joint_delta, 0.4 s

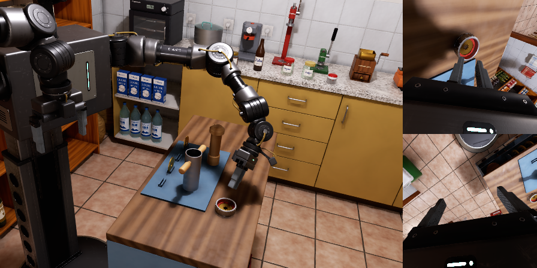R joints 131 30 -93 138 -73 37 -157, 347 -173 341, 0 0 -100, 0 100 0, 110. L joints 95 36 -129 68 -30 45 -38, 625 275 84, -3 -60 -80, 4 -80 60, 26. Torso joints 804. Camera 1050 -616 825, -47 73 -49, 80 59 9

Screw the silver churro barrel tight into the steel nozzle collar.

R499500499499499499498500 L638541580729261311863523
